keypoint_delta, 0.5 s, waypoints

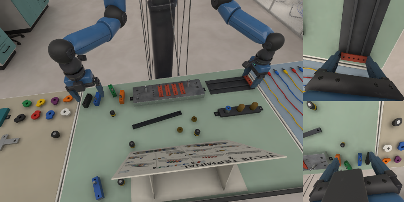R -302 498 413, 0 100 0, -98 0 -19, 94. L 485 633 586, 0 100 0, -13 0 99, 78. Base. Camera 659, -6 80 60, 100 7 0

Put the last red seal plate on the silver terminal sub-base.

R500500500 L484486498502501486498501513 B500500500
